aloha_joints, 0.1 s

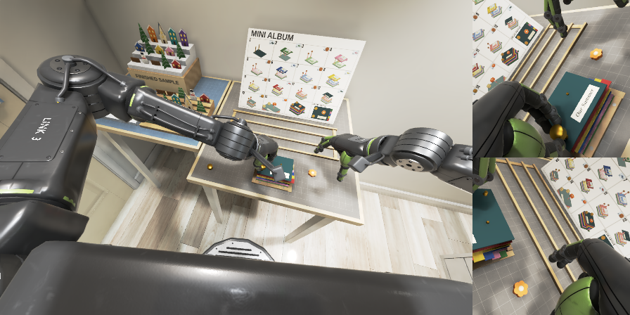R joints 69 80 -80 132 59 -53 37, 394 -256 95, -1 0 -100, 92 40 -1, 92, tips 15 -7 125, 24 101 126, 7 100 125, -10 40 66, -21 39 59. L joints 92 20 -106 122 46 -62 76, 376 -52 85, 0 0 -100, -76 64 0, 13, tips 15 -33 124, 24 -63 125, 6 -60 124, -10 -43 56, -22 -42 51. Torso joints 391. Base. Head 5 57. Camera 92 4 547, 55 5 -84, 9 -100 0
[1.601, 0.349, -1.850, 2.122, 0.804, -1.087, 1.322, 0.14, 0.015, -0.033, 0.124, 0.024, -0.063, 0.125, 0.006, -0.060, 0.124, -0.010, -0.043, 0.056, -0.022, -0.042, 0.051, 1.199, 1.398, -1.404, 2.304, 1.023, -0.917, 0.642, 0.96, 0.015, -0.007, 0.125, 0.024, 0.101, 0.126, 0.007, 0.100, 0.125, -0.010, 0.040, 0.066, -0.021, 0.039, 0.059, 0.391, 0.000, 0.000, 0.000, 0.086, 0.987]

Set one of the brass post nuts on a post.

[1.585, 0.345, -1.864, 2.116, 0.776, -1.082, 1.332, 0.00, 0.016, -0.042, 0.121, 0.023, -0.056, 0.123, 0.006, -0.057, 0.123, -0.011, -0.044, 0.055, -0.022, -0.042, 0.051, 1.198, 1.397, -1.405, 2.303, 1.021, -0.915, 0.642, 0.96, 0.015, -0.007, 0.125, 0.024, 0.100, 0.126, 0.007, 0.100, 0.125, -0.010, 0.040, 0.066, -0.021, 0.039, 0.059, 0.392, 0.000, 0.000, 0.000, 0.086, 0.987]
